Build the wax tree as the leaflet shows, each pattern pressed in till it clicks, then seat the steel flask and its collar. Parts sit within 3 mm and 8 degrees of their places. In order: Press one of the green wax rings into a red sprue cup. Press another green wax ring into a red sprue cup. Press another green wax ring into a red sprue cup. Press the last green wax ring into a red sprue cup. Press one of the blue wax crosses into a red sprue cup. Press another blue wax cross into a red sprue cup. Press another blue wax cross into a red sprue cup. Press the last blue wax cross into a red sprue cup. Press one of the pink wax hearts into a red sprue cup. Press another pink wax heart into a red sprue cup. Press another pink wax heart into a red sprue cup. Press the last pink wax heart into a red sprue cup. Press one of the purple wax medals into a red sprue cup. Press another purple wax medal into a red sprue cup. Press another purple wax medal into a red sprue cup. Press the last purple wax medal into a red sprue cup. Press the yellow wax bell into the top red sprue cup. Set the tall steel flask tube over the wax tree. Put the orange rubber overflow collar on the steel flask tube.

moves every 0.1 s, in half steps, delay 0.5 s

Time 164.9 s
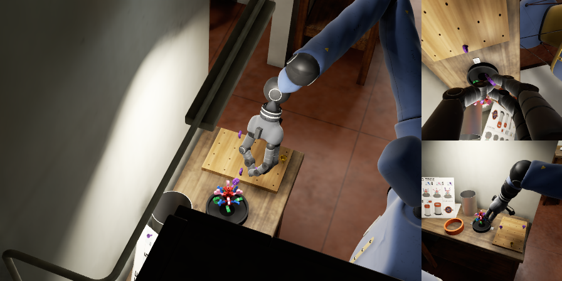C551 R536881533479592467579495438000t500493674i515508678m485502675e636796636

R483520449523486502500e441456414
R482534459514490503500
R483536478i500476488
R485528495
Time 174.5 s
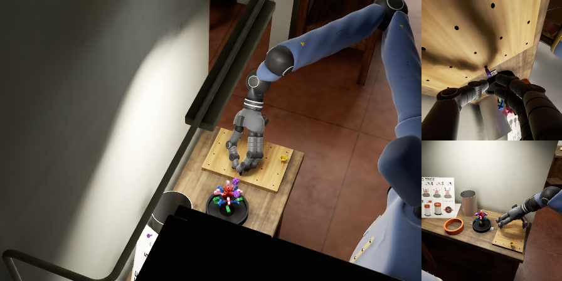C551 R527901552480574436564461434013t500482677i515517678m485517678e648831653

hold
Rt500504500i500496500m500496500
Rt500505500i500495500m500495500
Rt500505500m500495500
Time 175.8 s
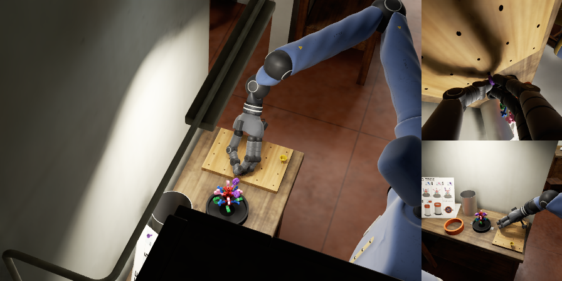C551 R527905553479574437565462434000t500490677i515510679m485508678e647834653

R479422457522522478500e434408462
R475430447530530473500e408398448
R474438446533534474500e400398436
R476444446534536475500
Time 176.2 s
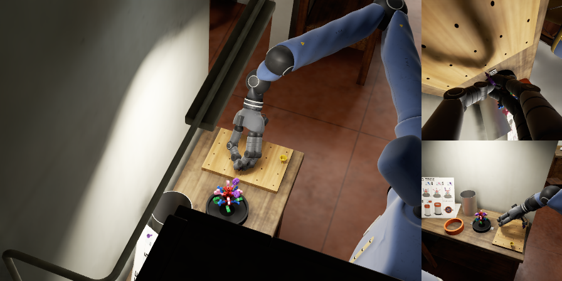C551 R527898552480575437564462433000t500494674i515509677m485503675e648831652

R478446448533536478500
R478452448533536481500
R474462446531534485500
R473472444532534486500e412410385
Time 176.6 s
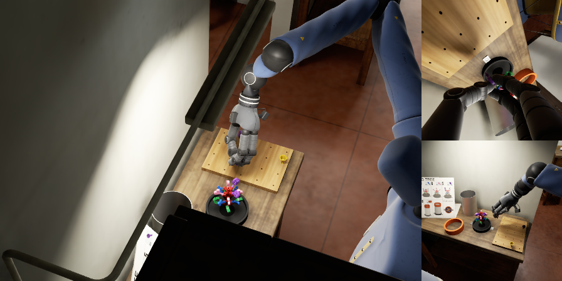C551 R523883544482587454545465417000t500494674i515509677m485503675e635813645

R471484442531534489500e415418379
R472492439533534492500
R472502439532532494500
R471510438528530496500e424446363
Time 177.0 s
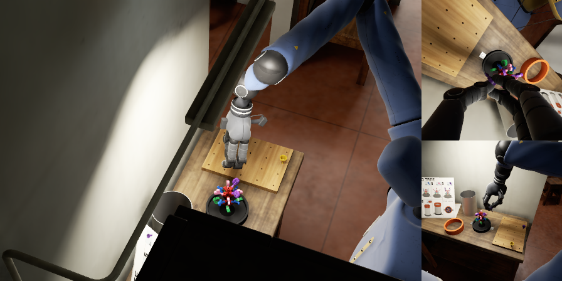C551 R518873534488597479516481403000t500494674i515509677m485503675e615791627

R471518438528528498500e431454363
R476520442519518500500e448468388
R482524454510508501500e472476421
R493524478e495482456
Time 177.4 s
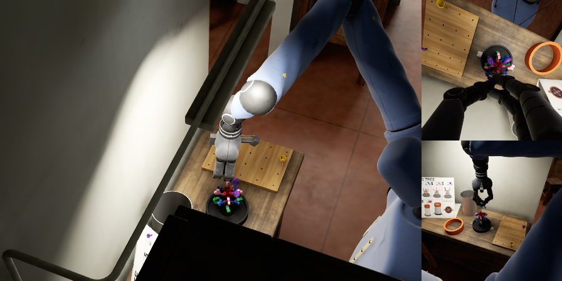C551 R512871523493600504491503400000t500494674i515509677m485503675e596773601

R505522497e505490485
R509514506e512492500
R509510506t500521488i500477488e512490500
R507506503e507494500
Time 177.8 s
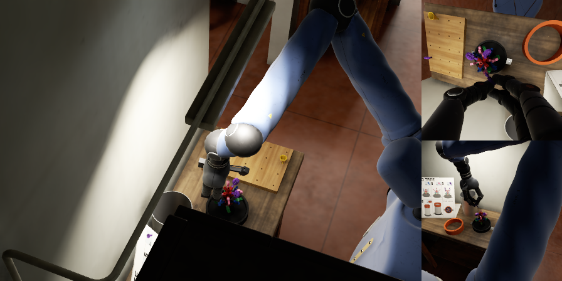C551 R506875511497598521475519405000t500494674i515509677m485503675e582764574

R504502499500502500500
R503500501
R503500501
hold
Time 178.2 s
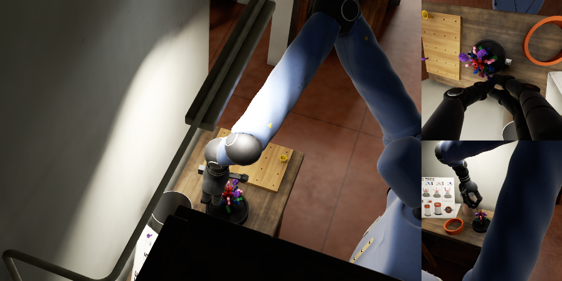C551 R506879511497598522474520405000t500494674i515509677m485503675e583760567

hold
hold
hold
hold
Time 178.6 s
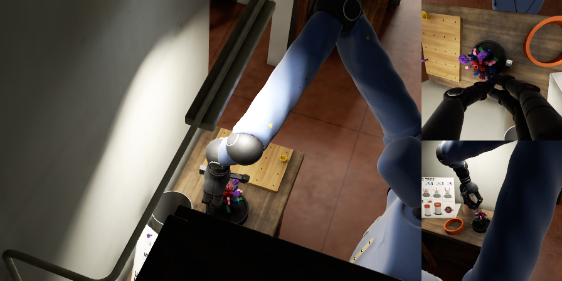C551 R507880512497598522474520406000t500494674i515509677m485503675e584759567

R502498499496504498500
R504498502492510498500
R505500504493508497500
R505504504
R506506501
R507508503
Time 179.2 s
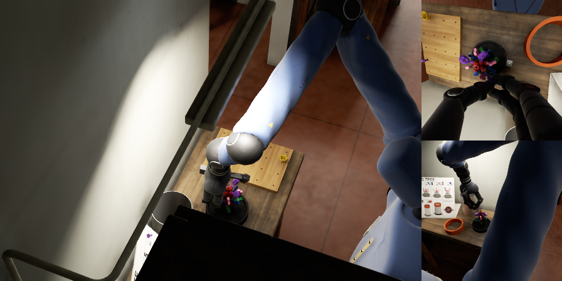C551 R507881512497598521473520406000t500494674i515509677m485503675e584759567

R507504503
hold
Rt500520489
hold
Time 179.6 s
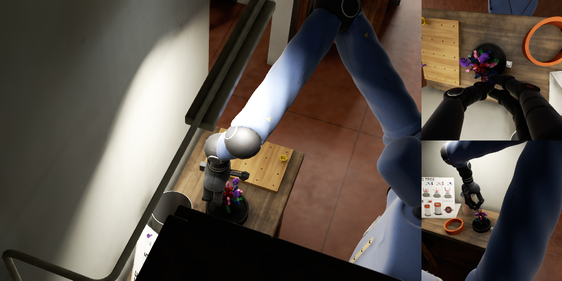C551 R508881513500598518470517406000t500494674i515509677m485503675e584761571

R503498498
R506502501
R508506504
R509508506
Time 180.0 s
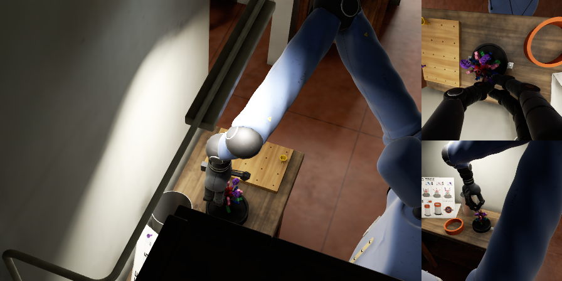C551 R509882514500598518470517406000t500494674i515509677m485503675e584761573

R511508505
R511506505t500519490i500475487
hold
R504500499t500521487i500478490
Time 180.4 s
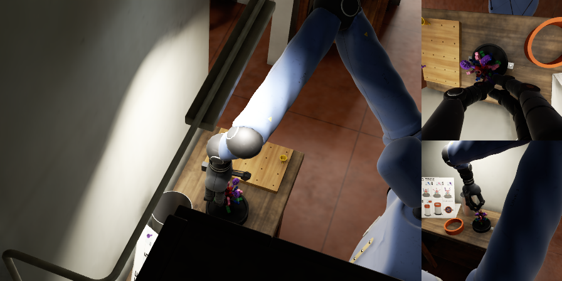C551 R509883514500598518470517406000t500494674i515509677m485503675e584762573

R501496497
R499496496
R498494494
hold
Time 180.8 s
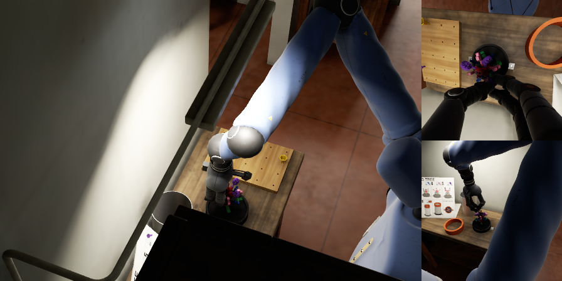C551 R510883515499599517470516406000t500495674i515510677m485503675e585762575

hold
R501498497
hold
hold
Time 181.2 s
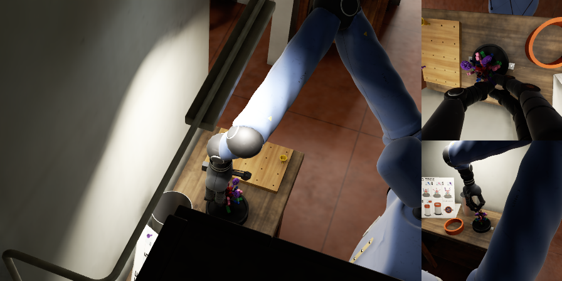C551 R510883515500598517470516406000t500495674i515510678m485503675e584762574

hold
Rt500519489i500482491m500487493
Rt500508496i500492497m500494498
Rt500499500i500501500m500501500
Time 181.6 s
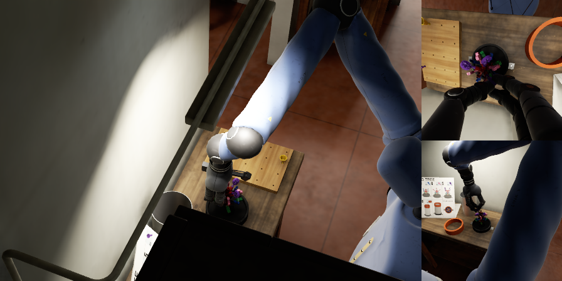C551 R509883514500598518470517406000t500495674i515509678m485503675e584762574

Rt500498500i500502500m500503500
Rt500497500i500503500m500504500
Rt500496500i500504500m500505500
Rt500492501i500506500m500508502
Rt500490501i500506500m500508502
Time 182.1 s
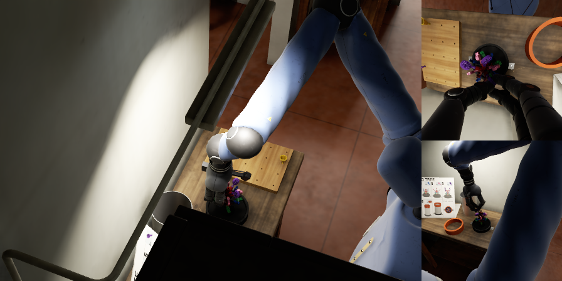C551 R509883514500598518470517406000t500494674i515510678m485503675e584762574

Rt500493501i500502500m500507502
Rt500497501
hold
R496488491
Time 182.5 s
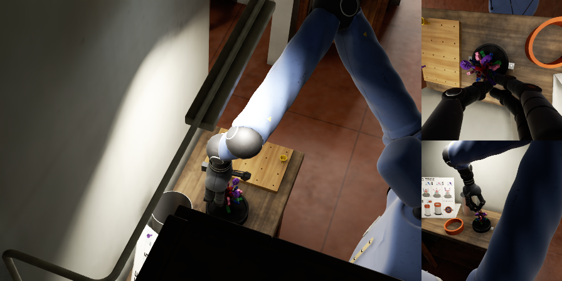C551 R509883514500598518470517406000t500491675i515513678m485507676e584762574

R491476482
R487464480
R486458486e516476473
R493456507498498501500e534472490
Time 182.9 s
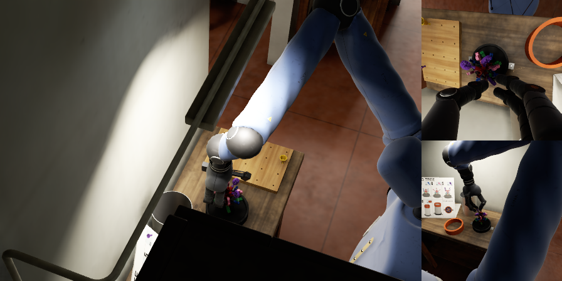C551 R509883514500598518470517406011t500482676i515517678m485515678e584762574

R505458533496494501500e546482522
R515464562487486502500e560500573
R521472582481476503500
R525488589477470505500
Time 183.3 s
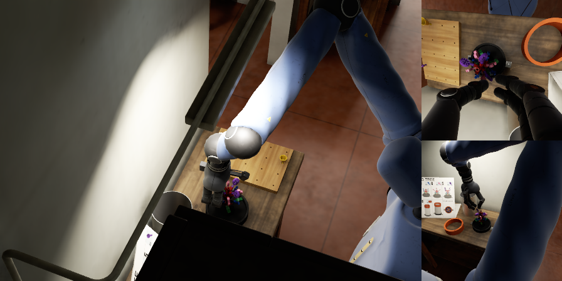C551 R508879512500598518470517406011t500482676i515516678m485516678e584761571

R527502588474466505500
R526514583476466507500e583558625
R525524584475466509500e585566621
R526532583474464512500e586578620
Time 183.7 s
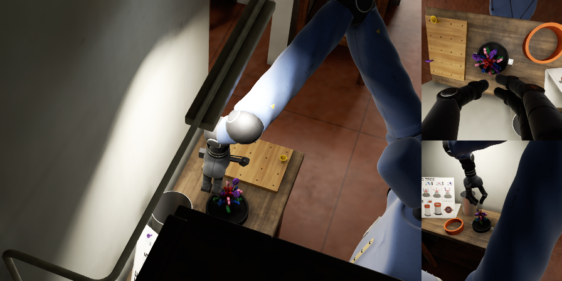C551 R508871518498599513475512404011t500482676i515516678m485516678e594757575

R526534586473464513500e589586616
R525538589472464516500e591592605
R525538589474464519500e593596594
R527538592474464522500e595600586
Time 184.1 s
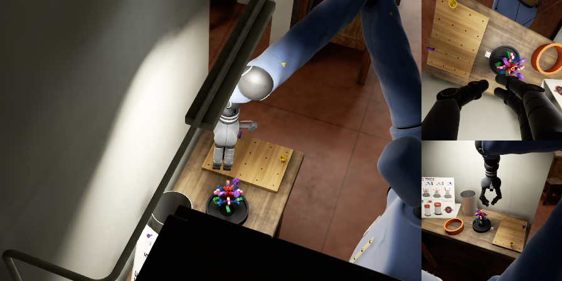C551 R513871537493600494498494400011t500482676i515516678m485516678e611766602

R527540592475464524500e590598575
R527540592477468523500e584592562
R526538586480474520500e568584549
R522536577487482516500e552576540
